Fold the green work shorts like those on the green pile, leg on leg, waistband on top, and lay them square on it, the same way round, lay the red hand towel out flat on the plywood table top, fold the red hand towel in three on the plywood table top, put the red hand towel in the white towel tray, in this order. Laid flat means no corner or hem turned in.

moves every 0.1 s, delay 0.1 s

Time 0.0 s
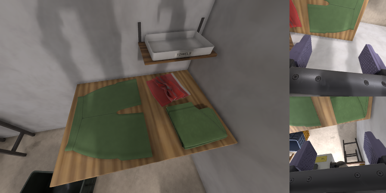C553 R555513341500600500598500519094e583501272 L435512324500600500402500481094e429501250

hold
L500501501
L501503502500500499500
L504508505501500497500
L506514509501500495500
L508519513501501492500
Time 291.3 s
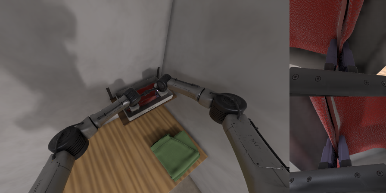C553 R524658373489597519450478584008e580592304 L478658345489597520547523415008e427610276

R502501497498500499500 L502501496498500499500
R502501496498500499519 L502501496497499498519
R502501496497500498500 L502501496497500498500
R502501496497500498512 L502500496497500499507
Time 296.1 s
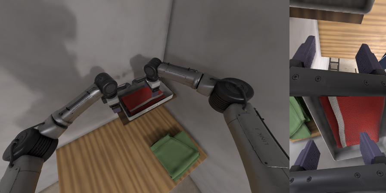C553 R507629358498600503454496589083e573575307 L454628330498600503543504410080e401599269

R484495484500502500500 L476496485500502500504
R483496482500502500500 L475496482500502500500
R483497480500503500504 L474496481500502500503
R482496479 L473497480499503500500
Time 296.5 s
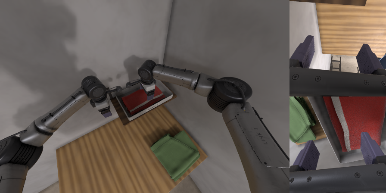C553 R500627350498600503457496590087e571574307 L443627323498600504540504408087e391599262

R483496477500502500503 L473497479499503500500
R483497476499503500500 L473497478500502500500
R484498476499503500500 L474497477500502500505
R484498476500502500500 L474497478500502500500e476494475
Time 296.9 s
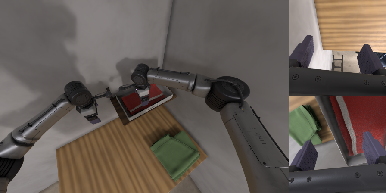C553 R493626340499600503461497592090e569573308 L432625313499600504536504407092e380598252

R485498476500502500504 L476498478500502500500
R486498476500502500500 L477499478499502500500
R487499477500502500500e493497501 L479500479499502500500
R488500478500502500500e494495500 L481500480500502500500
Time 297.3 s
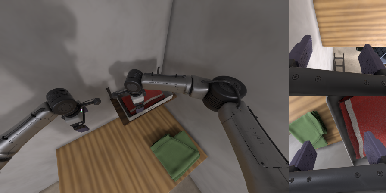C553 R486625329499600504464496593094e566573308 L421625304499600503533504406092e371596241

R489500478 L482500481500502500500
R490500478499502500500 L483500481500502500500
R491500478 L483500481500502500500
R491500478500502500500 L484500480
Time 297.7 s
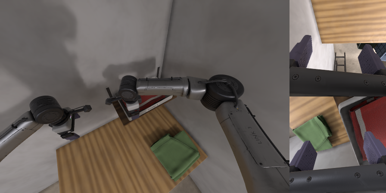C553 R482625320499600503466497594094e563572308 L414625295499600504530504405092e365595231

R491500478 L485500480499502500500
R492500477500501500500 L486500480
R493500477499502500500 L487500480500502500500
R493500477 L488500480
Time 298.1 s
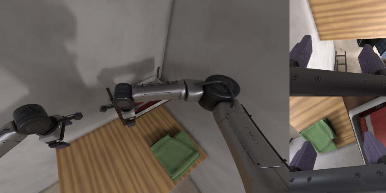C553 R478625310499600503469496595094e560572308 L408625286499600504528504404092e360592220

R494500478500501500500 L488500480500501500500
R495500478500502500500 L489500480500501500500
R496500477 L490500479500502500500
R496500477500501500500e494498500 L492500480
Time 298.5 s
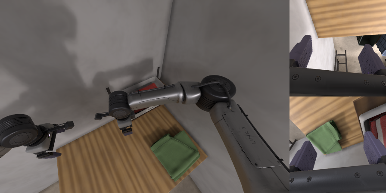C553 R476625300499600503471497596094e558573308 L403625277499600504526504403092e356588209

R497500479500501500500e493497500 L493500481499501500500
R499500488e495498499 L496500489
R500501496 L498500496
L500500500
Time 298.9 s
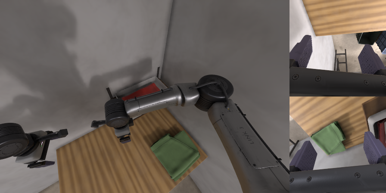C553 R475625294499600503472496596094e556572307 L401625272499600503525503403092e355586204

hold
hold
hold
hold
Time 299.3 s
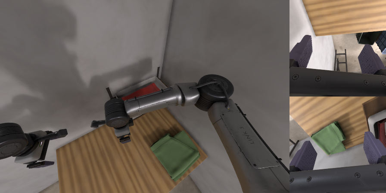C553 R475625294499600503472497596094e556572307 L401625272499600503525503403092e355586204

hold
hold
hold
hold
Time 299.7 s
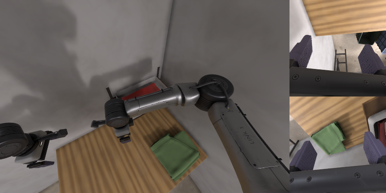C553 R475625294499600503472497596094e556572307 L401625272499600503525503403092e355586204

hold
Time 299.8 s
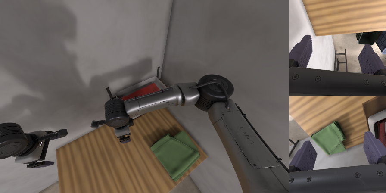C553 R475625294499600503472497596094e556572307 L401625272499600503525503403092e355586204

hold
hold
hold
hold
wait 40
done
